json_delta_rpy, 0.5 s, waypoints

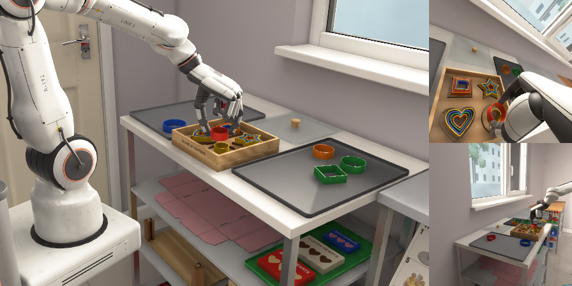R 493 -93 937, 1 0 -100, 65 -76 1, 28, tips 22 33 176, 22 100 178, 9 64 90, -14 60 80, -31 59 73. Base. Camera -435 -804 1391, 72 57 -39, 63 -78 3

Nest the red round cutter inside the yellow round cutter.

{"arm": {"position": {"x": -3.8, "y": -16.2, "z": -8.6}, "rotation": {"roll": -1.0, "pitch": 0.3, "yaw": -2.2}, "grip": 0.09, "thumb": {"thumb_x": 0.0, "thumb_y": 5.1, "thumb_z": -0.7}, "index": {"index_x": 0.1, "index_y": -5.2, "index_z": -0.8}, "middle": {"middle_x": 0.0, "middle_y": -0.6, "middle_z": 0.3}, "ring": {"ring_x": -0.2, "ring_y": -0.3, "ring_z": 0.1}, "little": {"little_x": 0.6, "little_y": -0.1, "little_z": -0.1}}, "base": {"forward": 0.3, "left": 0.0, "turn_left": 0.0}}
